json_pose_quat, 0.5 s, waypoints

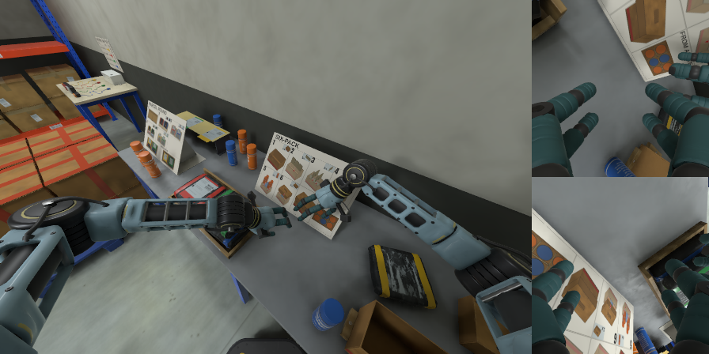R 497 -158 1009, 7 41 -91, -33 87 37, 92, tips 19 -55 131, 19 53 132, -19 54 131, -19 -54 131. L 449 -40 1009, 31 -56 -77, 10 -78 61, 48, tips 19 33 131, 19 -32 131, -19 -32 131, -19 33 131. Base. Head 0 44. Camera 138 0 1529, 72 0 -70, 0 -100 0
{"right": {"position": [0.497, -0.158, 1.009], "rotation": [0.067, -0.159, 0.964, 0.202], "gripper": 0.092, "thumb": [0.019, -0.055, 0.131], "index": [0.019, 0.053, 0.132], "middle": [-0.019, 0.054, 0.131], "ring": [-0.019, -0.054, 0.131]}, "left": {"position": [0.449, -0.040, 1.009], "rotation": [0.314, 0.935, 0.100, 0.133], "gripper": 0.048, "thumb": [0.019, 0.033, 0.131], "index": [0.019, -0.032, 0.131], "middle": [-0.019, -0.032, 0.131], "ring": [-0.019, 0.033, 0.131]}, "base": [0.000, 0.000, 0.000], "head": [0.001, 0.766]}

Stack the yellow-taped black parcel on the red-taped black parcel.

{"right": {"position": [0.497, -0.159, 1.010], "rotation": [0.068, -0.159, 0.964, 0.202], "index": [0.019, 0.054, 0.131], "middle": [-0.019, 0.053, 0.132]}, "left": {"position": [0.448, -0.041, 1.010], "rotation": [0.314, 0.935, 0.100, 0.134], "gripper": 0.049}, "base": [-0.012, -0.046, -0.296]}
